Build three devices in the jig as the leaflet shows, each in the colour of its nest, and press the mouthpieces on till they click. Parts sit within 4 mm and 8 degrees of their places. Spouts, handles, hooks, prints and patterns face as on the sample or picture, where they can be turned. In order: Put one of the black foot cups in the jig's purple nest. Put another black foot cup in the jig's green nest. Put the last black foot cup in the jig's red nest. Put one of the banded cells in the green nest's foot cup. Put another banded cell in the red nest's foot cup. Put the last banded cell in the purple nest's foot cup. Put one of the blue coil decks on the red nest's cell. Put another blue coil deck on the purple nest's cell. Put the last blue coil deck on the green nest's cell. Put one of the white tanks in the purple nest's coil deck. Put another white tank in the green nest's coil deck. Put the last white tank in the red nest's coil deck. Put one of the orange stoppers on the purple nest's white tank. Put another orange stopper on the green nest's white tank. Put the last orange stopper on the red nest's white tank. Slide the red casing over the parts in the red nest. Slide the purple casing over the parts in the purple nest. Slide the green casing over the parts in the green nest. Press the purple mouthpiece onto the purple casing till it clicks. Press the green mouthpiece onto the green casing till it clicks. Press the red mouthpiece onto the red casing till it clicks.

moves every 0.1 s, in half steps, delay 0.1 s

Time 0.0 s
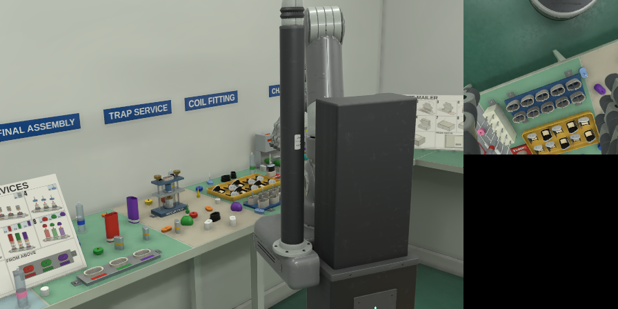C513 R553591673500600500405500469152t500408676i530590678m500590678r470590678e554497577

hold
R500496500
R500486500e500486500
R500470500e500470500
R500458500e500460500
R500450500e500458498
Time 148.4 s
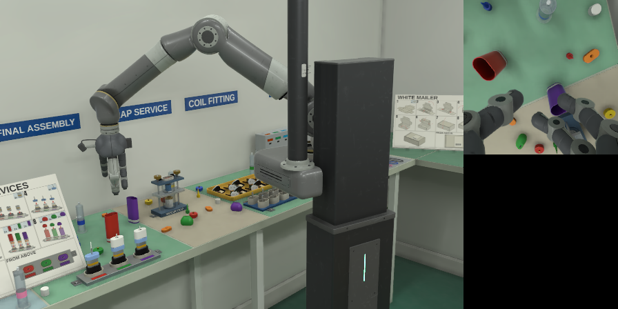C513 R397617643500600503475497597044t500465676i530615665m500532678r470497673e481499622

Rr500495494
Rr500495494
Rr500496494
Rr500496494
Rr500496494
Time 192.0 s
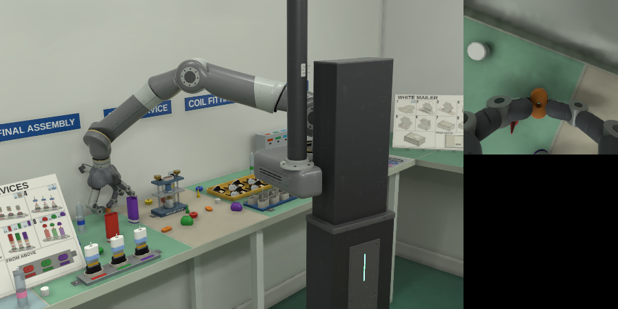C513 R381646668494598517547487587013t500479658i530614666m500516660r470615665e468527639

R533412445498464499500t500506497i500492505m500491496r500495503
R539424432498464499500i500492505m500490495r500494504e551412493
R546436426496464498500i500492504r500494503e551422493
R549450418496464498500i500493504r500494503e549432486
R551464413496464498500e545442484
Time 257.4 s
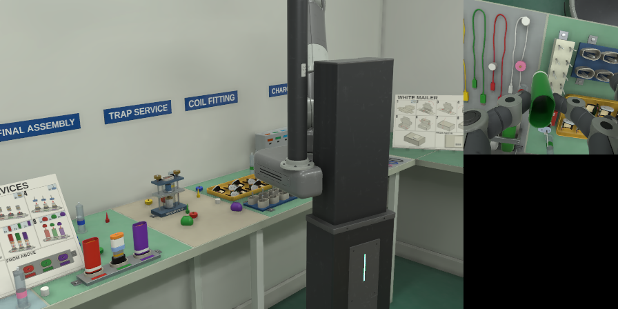C513 R572603748500600500438500422019t500478674i530595676m500520677r470597675e558476669

R402498445499464502500
R405500442500466500500
R408500441498466499500
R408500439497464501500
R409500437499464502500
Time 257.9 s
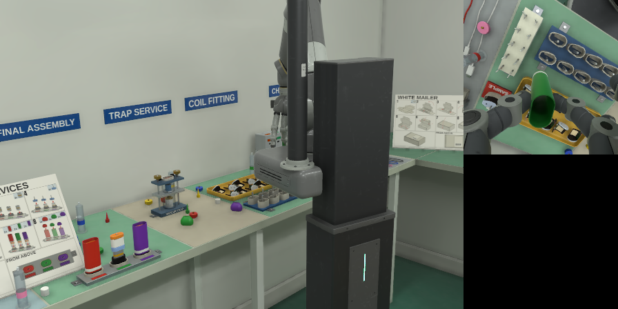C513 R545602733500600499467499405019t500478674i530595676m500520677r470595676e553470657

R411500433499466502500
R413498432497466501500
R414500430497464501500
R417500429497464501500
R417500427498464499500
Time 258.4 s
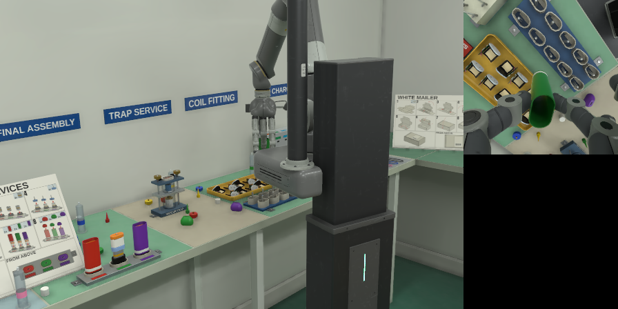C513 R521602714500600499501499400019t500478674i530595676m500520677r470595676e549467647

R418500425500466500500
R418500425499466502500
R421500423497464501500
R421500423497464501500
R421500423497466501500
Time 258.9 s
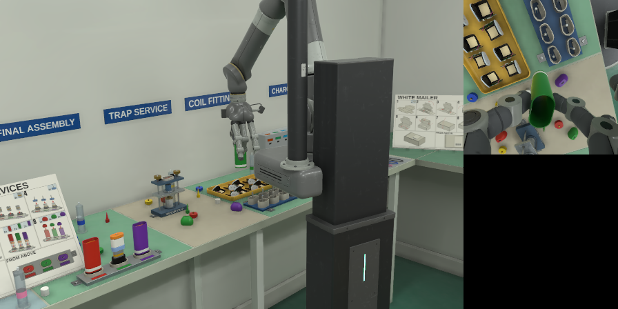C513 R499602694501600499535498406019t500478674i530595676m500520677r470595676e545466640

R422500421497466501500
R422500421499464502500
R424500421500464500500
R425500420498466499500
R426500418497466501500
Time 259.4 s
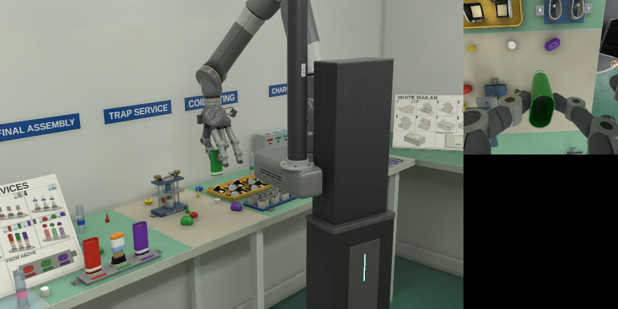C513 R477602672502600499564498423019t500478674i530595676m500520677r470595676e539466638

R426500418499470502500
R428498417499482502500
R432500414
R432500412
R434500413
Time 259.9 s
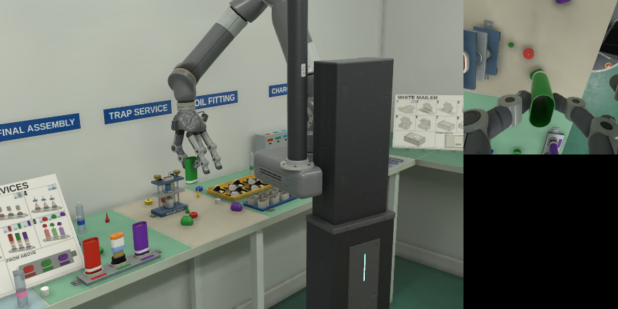C513 R455603646503600499579497438019t500478674i530595676m500520677r470595676e527469639

R435500411e451516487
R438500410
R439500406
R444500406
R446500405
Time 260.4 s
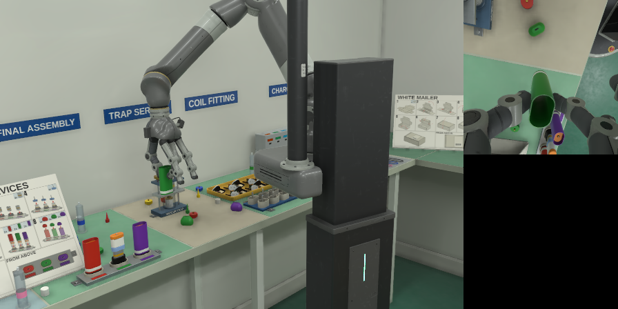C513 R438603621503600499578497438019t500478674i530595676m500520677r470595676e512475635

R447498403
R449500403
R450502402
R452502400e451530456
R452504400e453532446
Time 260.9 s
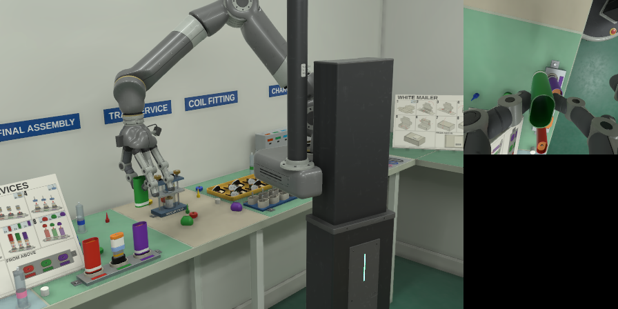C513 R425603597503600499578497438019t500478674i530595676m500520677r470595676e501481629

R453508403e452538448
R455514410e452542454
R463524431e459540464
R478530454
R491522479
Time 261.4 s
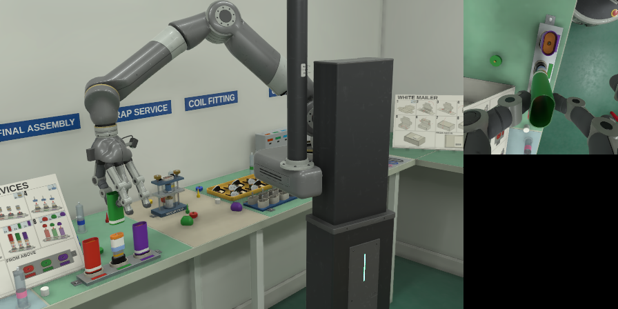C513 R412607571503600499578497438019t500478674i530595676m500520677r470595676e486494614

R497506497
hold
hold
R508502507498504499500
R514506514496506498500
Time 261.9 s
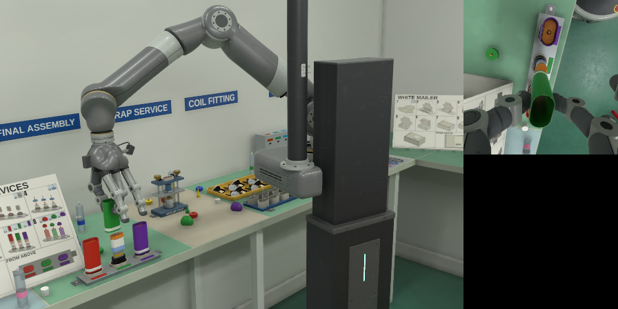C513 R411609569502600498578497438019t500478674i530595676m500520677r470595676e486494615

R511508511
R505508504t500534483m500448465
R500510500
R500510500
R499510502
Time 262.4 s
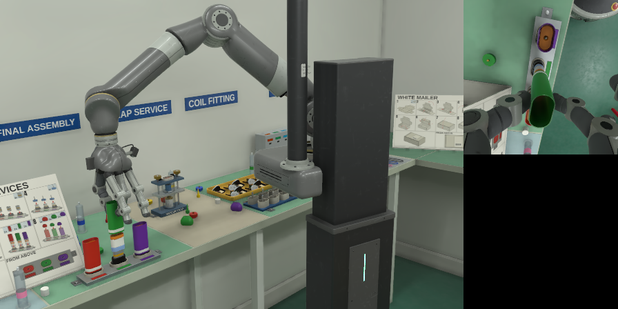C513 R413612571503600497577496436019t500477675i530595676m500520677r470595676e486494616

R500510500
R500514500
R502516501
R502512501
hold
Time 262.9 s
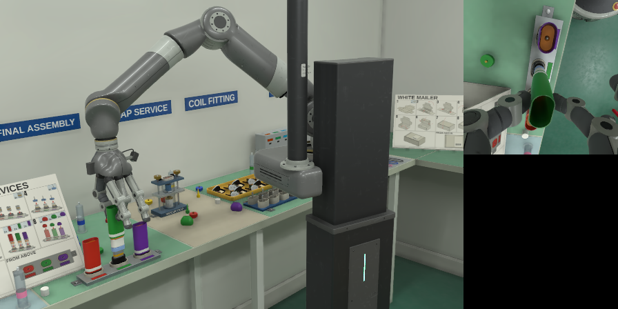C513 R413615571503600497577496436019t500477674i530595676m500520677r470595676e485495616

hold
hold
R500522500
R500540500
R499552502
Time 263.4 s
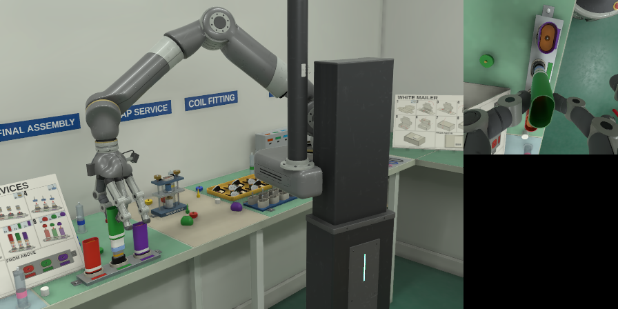C513 R413616571503600497577496436019t500477674i530595676m500520677r470595676e484496616

R499554502
R500550500
R500546500
R500536500
R500526500
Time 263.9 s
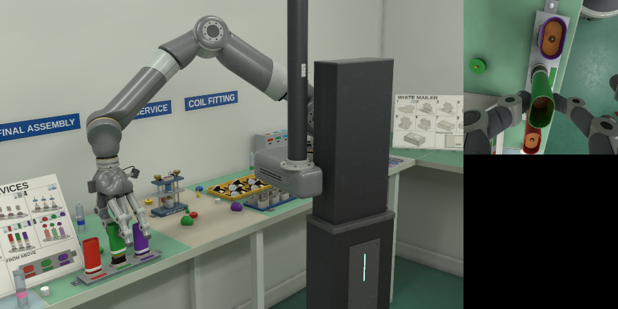C513 R413628571503600497577496436019t500477674i530595676m500520677r470595676e479502615

R500520500
R501520498
R501520498
R502520501
R502518501
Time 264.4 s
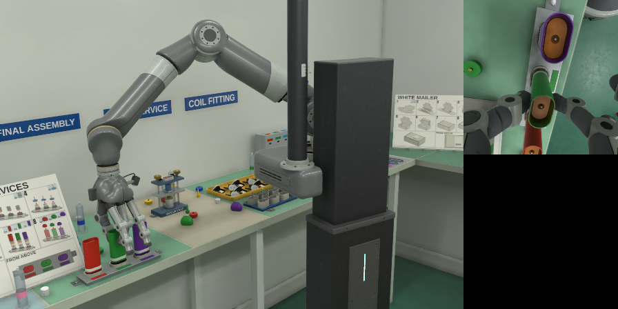C513 R412632571503600497577496436019t500477674i530595676m500520677r470595676e478504615

R502516501
hold
Rt500535482m500449467
R502512501
R502506501
hold
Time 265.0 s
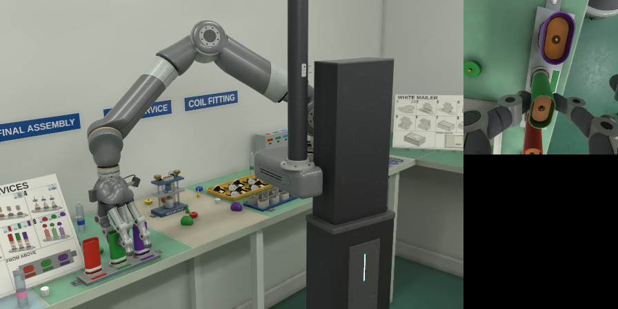C513 R412633571503600497577496436019t500478674i530595676m500520676r470595676e478504615

hold
Rt500519493m500471487
Rt500500501m500499500
Rt500498500m500501500
Rt500497500m500502500
Rt500497500m500502500
Rt500497500
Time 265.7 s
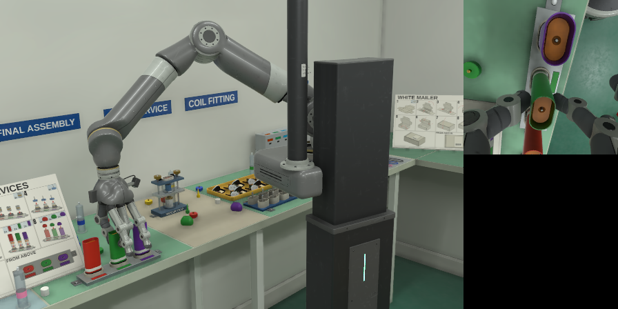C513 R412634571503600497577496436024t500475675i530595676m500523677r470595676e477505615

hold
Ri500510495m500503500r500510495
Rt500498500i500517491r500517491
Rt500498501i500520488m500503501r500517490
Rt500498501i500516489m500502501r500516489
Rt500498501i500513490r500514489
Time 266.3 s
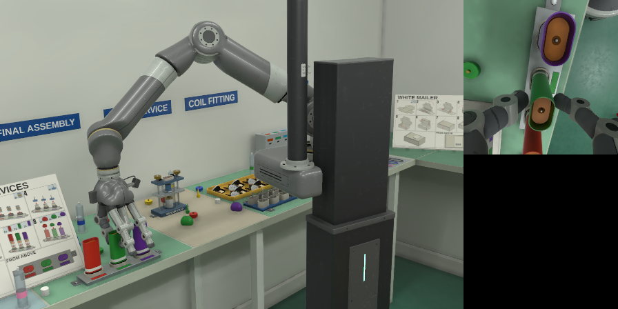C513 R413634571503600497577496436032t500471675i530612667m500527678r470611668e477505615

Ri500510492m500501500r500511492
Rr500507494
R500486500
R500464500i500501499
R505440504500504500500r500505496
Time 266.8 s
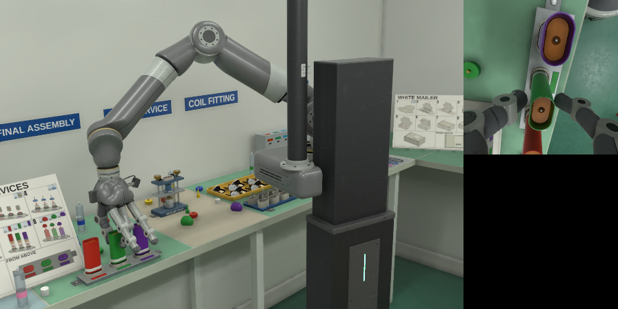C513 R412631571503600497577496436034t500470676i530624658m500528678r470621661e479503615

R514424514500508500500r500505496
R529430536500514500500
R550458564501522498500
R562484581501526498500e555446529
R567498586500526500500
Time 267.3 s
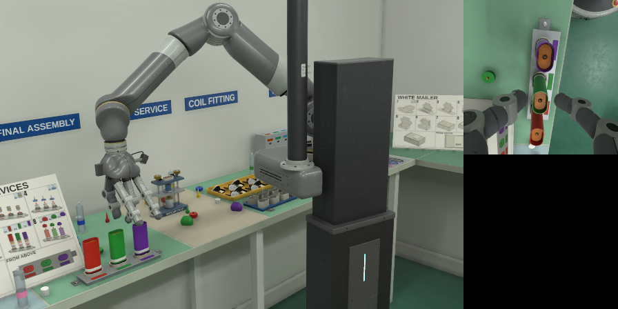C513 R421616581502600496568496426034t500470676i530624657m500528678r470624657e492488621

R567504584500526500500
R567510584503526499500
R565514585503526499500
R565514583501526498500
R567514584501526498500
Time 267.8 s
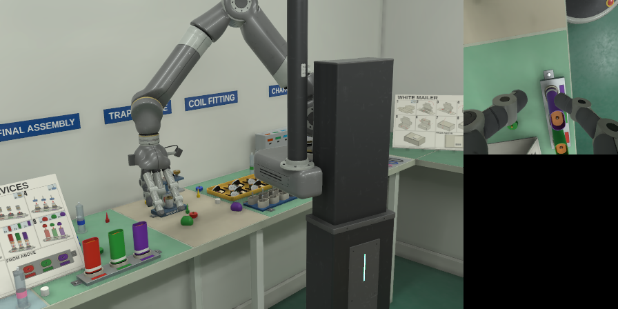C513 R437618602501600497549497413034t500470676i530624657m500528678r470624657e503480628

R565516583503526499500
R565518583503526499500
R565518583500526500500
R565516583500526500500
R565516583503526499500
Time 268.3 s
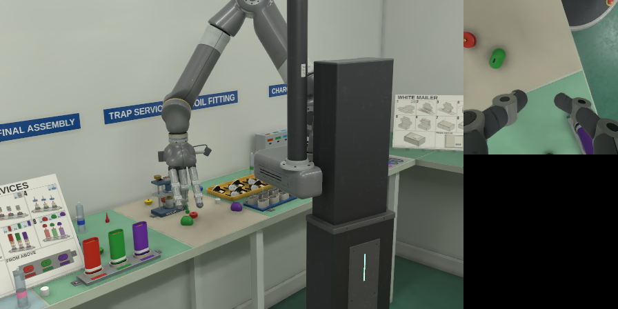C513 R455623625500600497526497403034t500470676i530624657m500528678r470624657e514474634

R566518581503526499500e524492514
R565518583503526499500e522494515
R565518583503526499500e519496523
R566518581501526498500e516498528
R566520581501526498500
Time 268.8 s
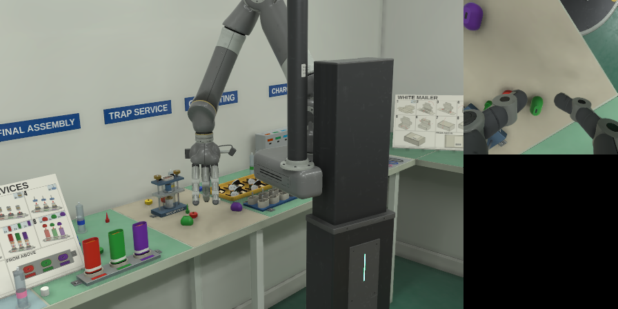C513 R473628648500600498501498400034t500470676i530624657m500528678r470624657e521472640

R564522582503526499500
R564526580503526499500
R561528579503526499500
R551532566503522499500
R536538545502516501500
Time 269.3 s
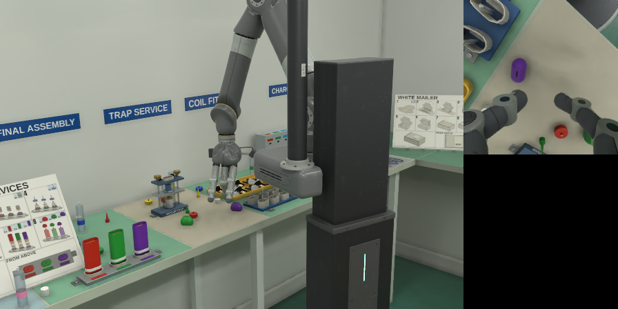C513 R492635672500600499474499404034t500470676i530624657m500528678r470624657e524475654

R519532523502510501500
R507514509
hold
hold
hold
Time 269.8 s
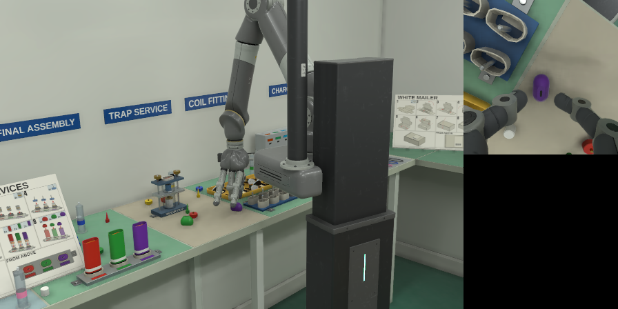C513 R496640677500600500468500405034t500470676i530624657m500528678r470624657e522478658

R498516499501502498500
R498532499
R498538499
R500530500
R503516499
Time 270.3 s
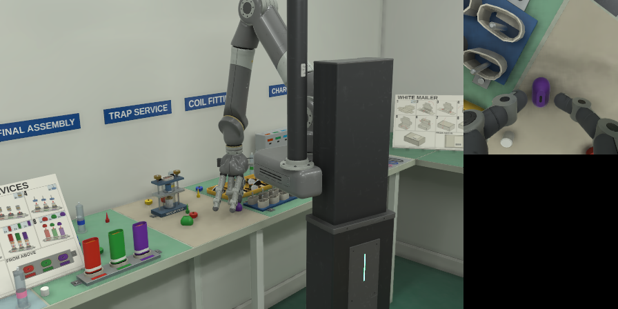C513 R496647677501600500467500406034t500470676i530624657m500528678r470624657e516483661

hold
hold
hold
Rt500509500m500492500
Rt500512500m500488500
Rm500488500
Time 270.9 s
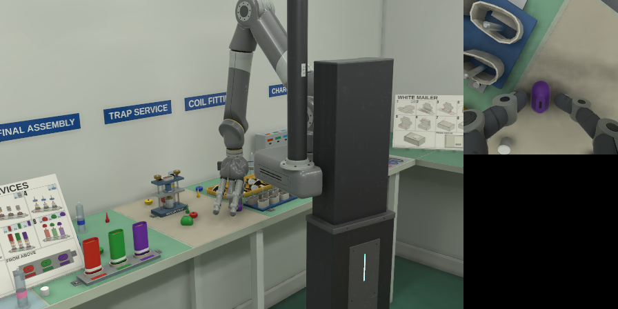C513 R496648677500600500467500406032t500471676i530624657m500527678r470624657e515483662

Rt500508497i500498502m500488496r500499501
Rt500519491i500494505m500470485r500496503
Rt500530484i500493506m500454472r500492507
R498490499t500532483i500492506m500453471
R497472497t500534482i500492506m500451469r500492506
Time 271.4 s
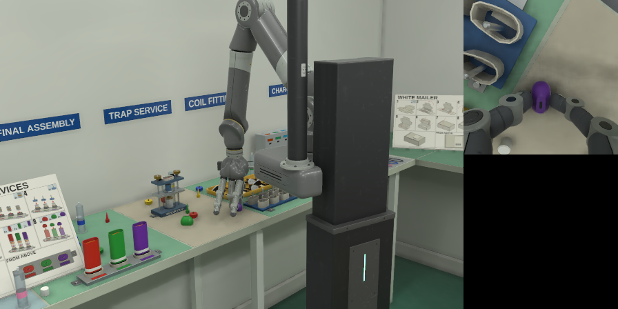C513 R496648676501600500467500406017t500479675i530619662m500520678r470620661e516483661

R488460482500492500500i500492506r500492506
R468456457499482502500t500533483i500492505r500492505
R450458436497476501500i500492505r500492505
R442464425498474499500i500492505r500492505
R440468419500474500500i500492505r500492505e489484442
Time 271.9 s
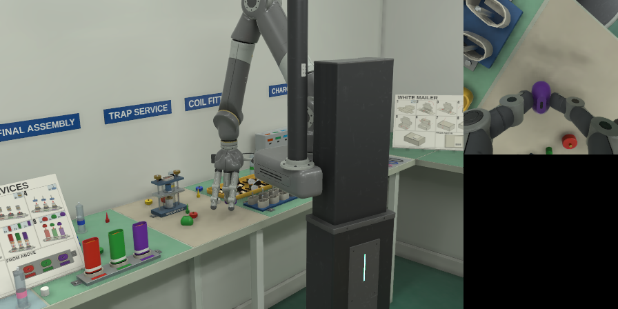C513 R488637666500600500480500402017t500479675i530607670m500520678r470608670e520475649

R438470419500474500500e490488446
R438472419498472499500e491492458
R438474419498472499500
R438476419497474501500
R437476416497474501500
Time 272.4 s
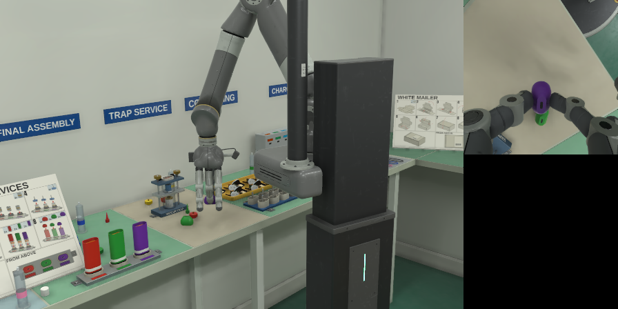C513 R471629643500600500506500400017t500479675i530600674m500520678r470601674e517473637

R438476419498472499500
R438476419498472499500
R436476418497472501500
R439476417497474501500
R439478417498474499500
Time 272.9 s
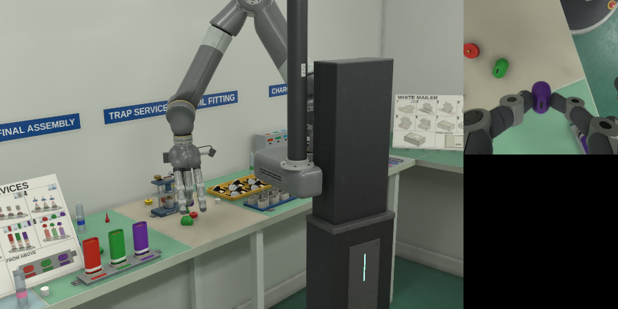C513 R454622620501600499532498405017t500479675i530600675m500520678r470601674e511475631

R439478417498472499500
R436480418499472502500
R436480418499474502500e464520472
R439482417498474499500e460526471
R438488419498474499500
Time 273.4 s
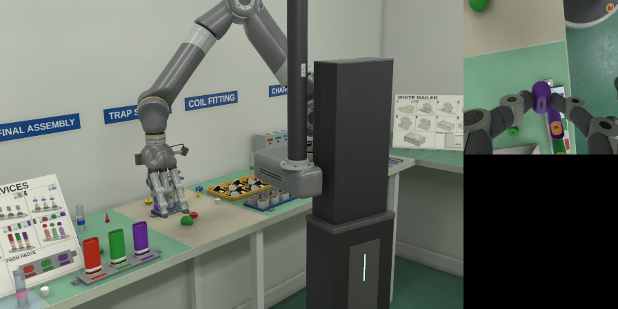C513 R436617597502600498555498417017t500479675i530600675m500520678r470601674e501481624

R446500431497476501500
R462512450499482502500
R480516470499490502500
R492510488
hold
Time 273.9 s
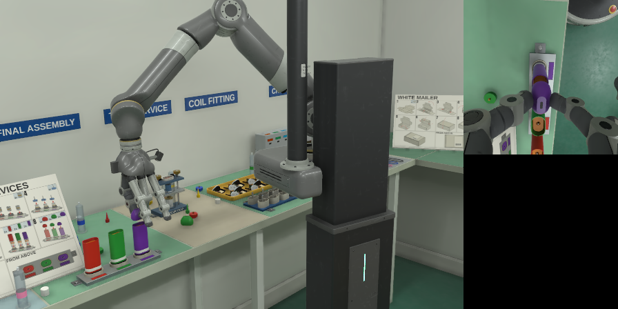C513 R426618583503600498568497427017t500479675i530600675m500520678r470601674e493487620

hold
hold
R502502505498498499500
R507504509
R505506509499498497500
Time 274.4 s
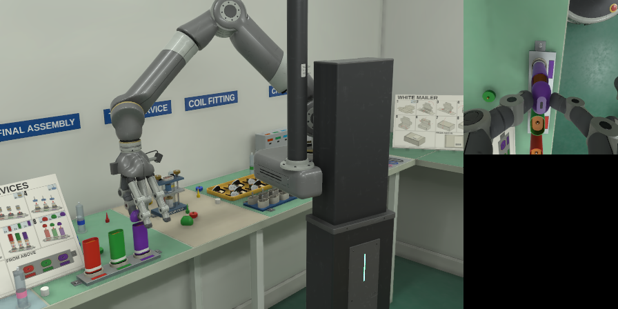C513 R426619584502600497569496428017t500479675i530600675m500520678r470601674e493487621

R502506501
R500506500
R502506501
R502504501
hold
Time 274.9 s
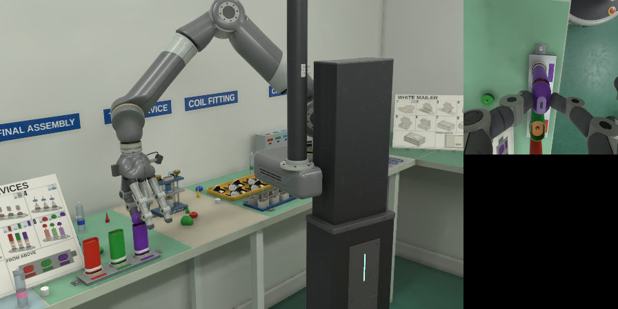C513 R427620585503600497569495428017t500479675i530600675m500520678r470601674e492488621

hold
hold
R500502500i500499500m500450468r500499500
R500504500
R500506500
R500504500i500497501r500497501
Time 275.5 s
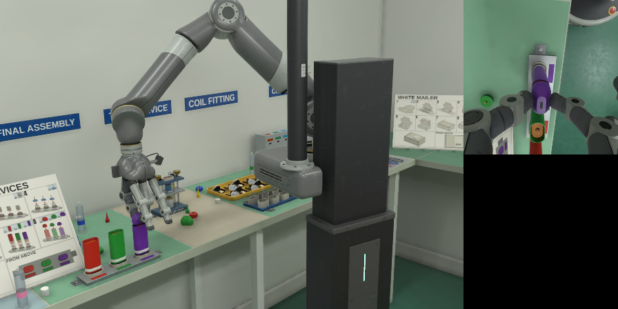C513 R426621584503600497569495428017t500479675i530599675m500520678r470600674e491488621

R500504500
R500508500i500497501r500496502
R500508500
R502508501
R502510501
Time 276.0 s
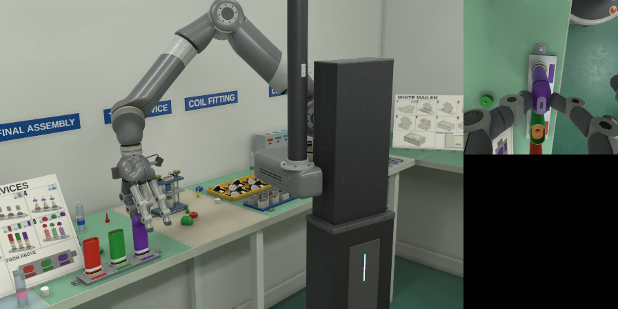C513 R426622584503600497569496428017t500479675i530595676m500520678r470595676e491489621

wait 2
R502512501
R502518501
R502522501
R502526501i500499500m500451469r500499500
R502528501
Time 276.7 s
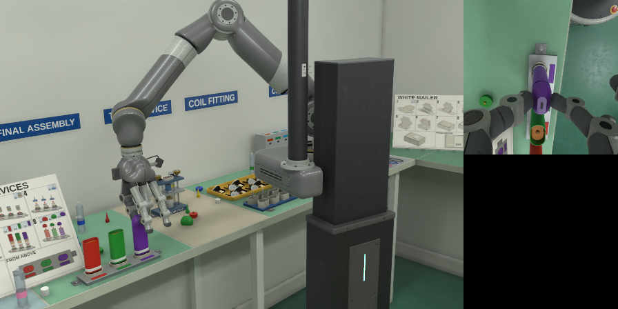C513 R426623584503600497569496428017t500480675i530595676m500520677r470595676e490489621

R504532502
R504534502
R504532502
R504534502
hold
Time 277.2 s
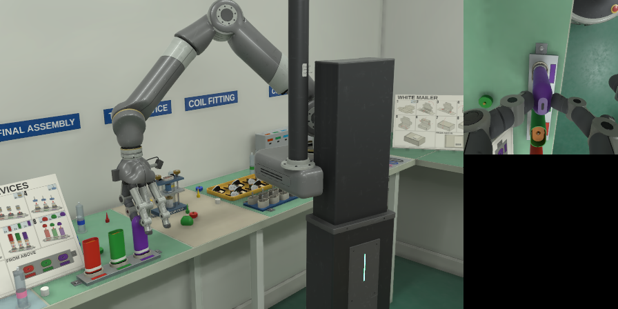C513 R426623584502600497569496428017t500481674i530594676m500521677r470594677e490490621

hold
R504536500
R504540500
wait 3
R503542499
R504546500
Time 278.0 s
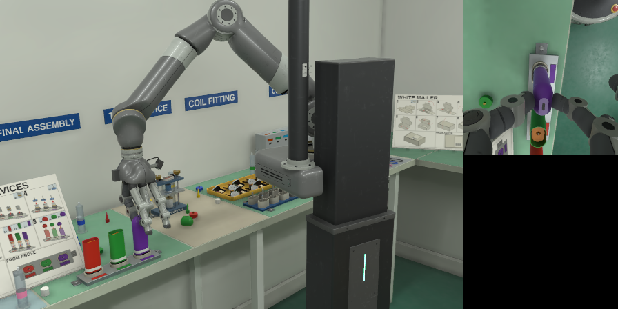C513 R426624584502600497569496428017t500481673i530594676m500522676r470594677e490490621

R504546500
hold
hold
hold
hold
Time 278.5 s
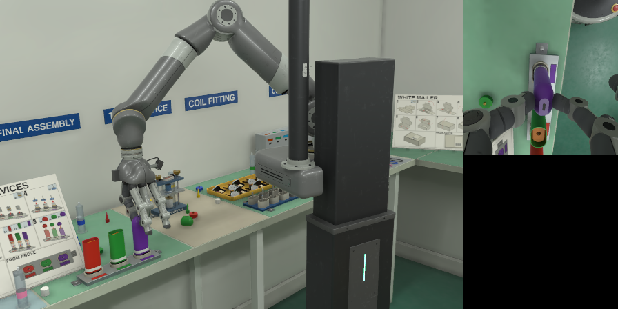C513 R426624584502600497569496428017t500482673i530594676m500523676r470594677e489490621

hold
R504524500
R504504500
R504502500
hold
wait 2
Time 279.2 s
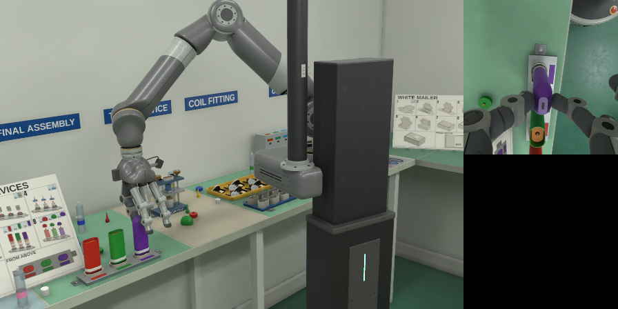C513 R426623584503600497569496428017t500481674i530594676m500521677r470594677e490490621

R500502500
R502498501
R502494501
R500492500
hold
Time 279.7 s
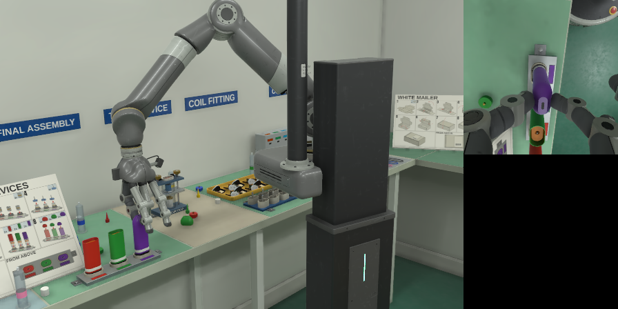C513 R427622584503600497569495428017t500481674i530594676m500521677r470594677e491489622

hold
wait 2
R502504501
R500508500
R500510500
R500512500
